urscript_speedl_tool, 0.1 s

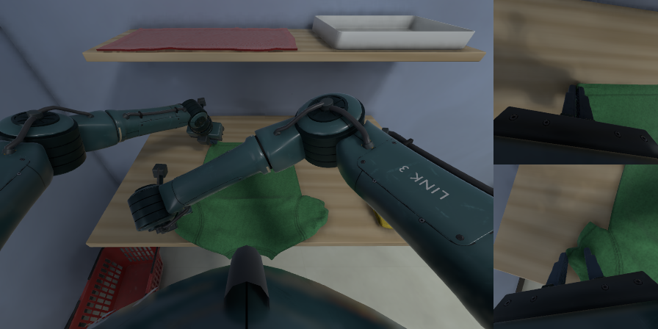R -203 454 269, -23 86 46, 90 1 43, 31. L -126 451 580, 10 85 52, 98 -1 -19, 4. Base. Head 0 45. Camera 1258, 0 71 71, 100 0 0

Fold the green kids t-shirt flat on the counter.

speedl(in_tool([-0.004, 0.000, 0.008, 0.00, 0.00, 0.00]), a=5) # right
rq_move(183) # right
speedl(in_tool([0.000, 0.000, 0.000, 0.00, 0.00, 0.00]), a=5) # left
rq_move(255) # left
set_base([0.000, 0.000, 0.00])
set_head([0.00, 0.00])
